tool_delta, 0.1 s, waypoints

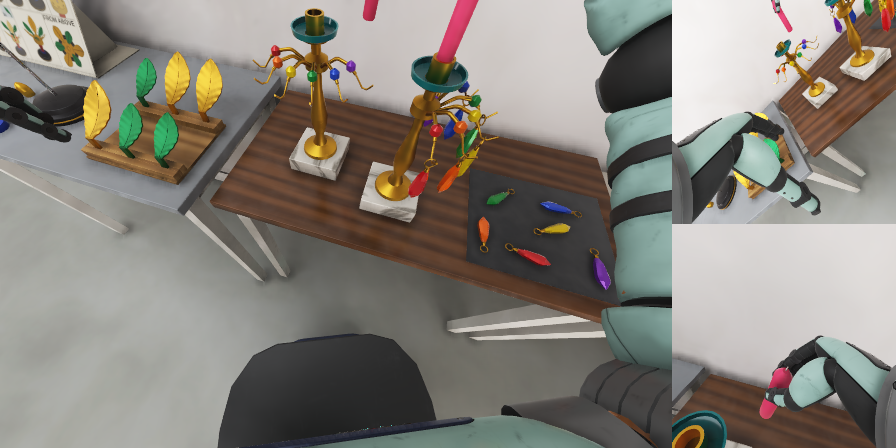R 68 89 498, -46 85 26, 48 -1 88, 14, tips 13 23 104, 18 49 105, 3 51 105. L -283 157 134, 0 100 0, -25 0 -97, 81, tips 13 10 103, 18 -89 104, 3 -90 105. Base. Head -6 47. Camera 475, 2 88 47, 100 -3 0

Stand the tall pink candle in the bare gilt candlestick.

R567439507485498526486t502520494i499488495m501492497 L499500500500500500500 B500500501
